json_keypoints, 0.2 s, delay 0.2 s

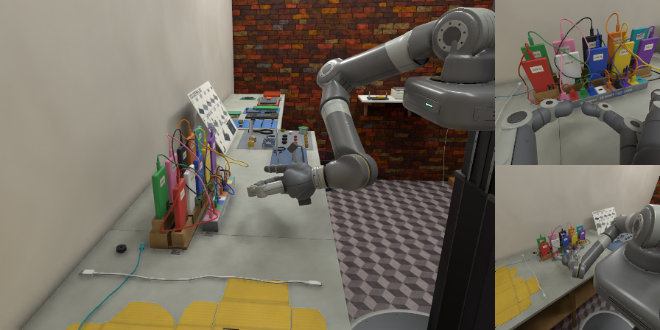R 565 -16 915, 91 -31 -28, -36 -92 -17, 13, tips 0 -20 158, 30 124 157, 0 17 160, -30 125 157. Base. Camera 583 951 1338, 0 -94 -34, -100 1 -1
{"arm": {"points": [455.8, 20.8, 948.1, 571.0, -0.8, 917.6, 559.1, -31.1, 912.1], "thumb": [0.0, -19.6, 158.2], "index": [30.3, 124.4, 157.2], "middle": [0.0, 16.7, 159.8], "ring": [-30.3, 125.0, 156.6]}, "base": [0.0, 0.0, 0.000]}

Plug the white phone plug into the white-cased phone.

{"arm": {"points": [470.3, 110.0, 980.9, 568.7, 100.6, 910.9, 558.5, 70.2, 908.1], "thumb": [0.0, -19.3, 158.2], "index": [30.3, 124.3, 157.3], "middle": [0.0, 17.3, 160.0], "ring": [-30.3, 124.9, 156.7]}}
